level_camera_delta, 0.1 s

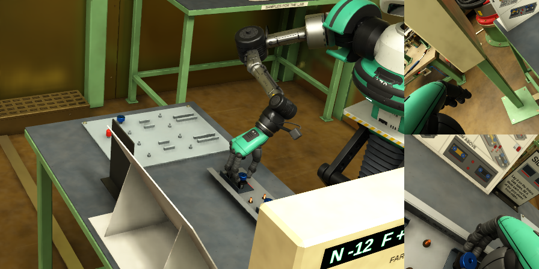R 220 977 1530, 0 100 1, -89 0 -45, 22, tips 15 27 124, 23 66 125, 6 64 125, -10 43 56, -22 42 51. L 700 789 1142, 0 100 0, 78 0 62, 96, tips 15 12 123, 21 -106 124, 4 -106 125, -13 -107 122, -28 -104 102. Base. Camera 1018, 5 49 87, 99 -11 0

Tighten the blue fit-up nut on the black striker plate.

R501499500499445499503t500498500i500501500m500502500r500499500l501499501 L500500500 B500500500
